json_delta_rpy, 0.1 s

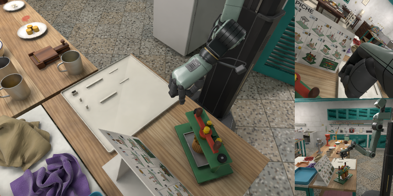R 528 202 244, 13 1 -99, 97 -19 12, 0, tips 27 53 96, 24 57 149, 8 53 90, -13 48 80. Base. Camera 885 490 823, -36 -50 -79, -81 58 0

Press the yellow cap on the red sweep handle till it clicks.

{"arm": {"position": {"x": 4.8, "y": -18.9, "z": 0.5}, "rotation": {"roll": -0.3, "pitch": 2.0, "yaw": 2.9}}}
